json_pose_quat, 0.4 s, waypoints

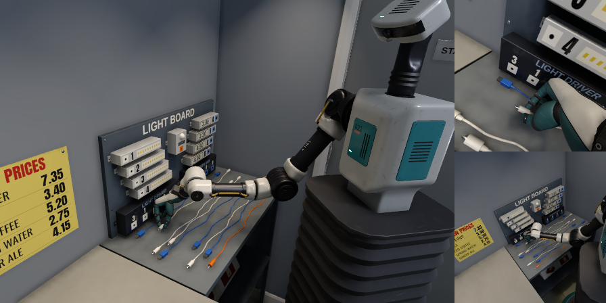R 576 -329 15, 14 22 -97, 82 -58 -2, 2, tips 16 33 125, 16 57 126, 7 43 74, -10 40 66, -21 39 59. Base. Camera 594 623 701, -24 -90 -38, -97 23 6
{"arm": {"position": [0.576, -0.329, 0.015], "rotation": [0.068, -0.881, -0.455, -0.113], "gripper": 0.002, "thumb": [0.016, 0.033, 0.125], "index": [0.016, 0.057, 0.126], "middle": [0.007, 0.043, 0.074], "ring": [-0.010, 0.040, 0.066], "little": [-0.021, 0.039, 0.059]}, "base": [0.000, 0.000, 0.000]}

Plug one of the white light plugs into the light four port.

{"arm": {"position": [0.576, -0.329, 0.032], "rotation": [0.067, -0.881, -0.454, -0.112], "gripper": 0.000, "thumb": [0.016, 0.048, 0.120], "index": [0.018, 0.042, 0.120], "middle": [0.007, 0.043, 0.070], "ring": [-0.010, 0.040, 0.062], "little": [-0.021, 0.039, 0.056]}}
